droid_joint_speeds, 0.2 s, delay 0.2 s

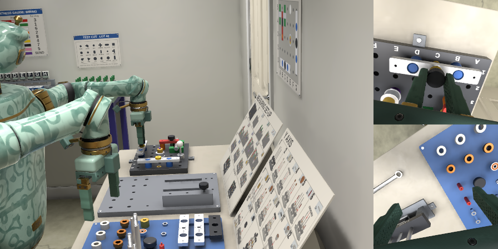R joints 123 53 -98 114 144 -115 108, 447 -238 168, 0 0 -100, 17 99 0, 110. L joints 120 102 -107 108 125 -114 47, 342 550 61, 0 0 -100, -5 100 0, 26. Torso joints 271. Base. Camera 785 -1147 599, -15 95 -27, 99 14 -6

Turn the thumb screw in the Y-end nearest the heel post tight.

[0.00, 0.00, 0.00, 0.00, 0.00, 0.00, 0.00, 0.00, 0.02, 0.00, -0.02, 0.00, 0.00, -0.01, -1.95, 1.00, 0.000, 0.000, 0.000, 0.00]
